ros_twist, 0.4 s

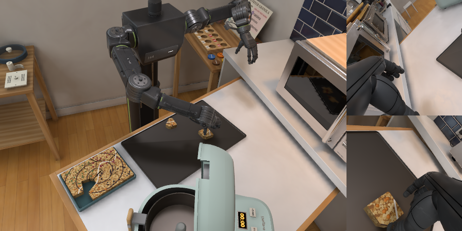R 538 28 53, 0 0 -100, -31 95 0, 34, tips 13 7 105, 12 71 105, 6 37 62, -8 34 55, -18 32 50. L 401 301 296, 0 -1 -100, -100 0 0, 81, tips 13 10 103, 18 -89 104, 3 -90 105, -11 -90 102, -24 -88 86. Base. Camera 1141 -608 991, -58 40 -71, 53 85 5

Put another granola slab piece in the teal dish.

right_twist: {linear: {x: 0.001, y: -0.003, z: -0.002}, angular: {x: 0.00, y: 0.00, z: 0.00}}
right_gripper: {position: 0.034}
right_thumb: {thumb_x: 0.000, thumb_y: 0.000, thumb_z: 0.000}
right_index: {index_x: 0.000, index_y: 0.000, index_z: 0.000}
right_middle: {middle_x: 0.000, middle_y: 0.000, middle_z: 0.000}
right_ring: {ring_x: 0.000, ring_y: 0.000, ring_z: 0.000}
right_little: {little_x: 0.000, little_y: 0.000, little_z: 0.000}
left_twist: {linear: {x: 0.000, y: 0.000, z: 0.000}, angular: {x: 0.00, y: 0.00, z: 0.00}}
left_gripper: {position: 0.081}
left_thumb: {thumb_x: 0.000, thumb_y: 0.000, thumb_z: 0.000}
left_index: {index_x: 0.000, index_y: 0.000, index_z: 0.000}
left_middle: {middle_x: 0.000, middle_y: 0.000, middle_z: 0.000}
left_ring: {ring_x: 0.000, ring_y: 0.000, ring_z: 0.000}
left_little: {little_x: 0.000, little_y: 0.000, little_z: 0.000}
cmd_vel: {linear: {x: 0.000, y: 0.000}, angular: {z: 0.000}}
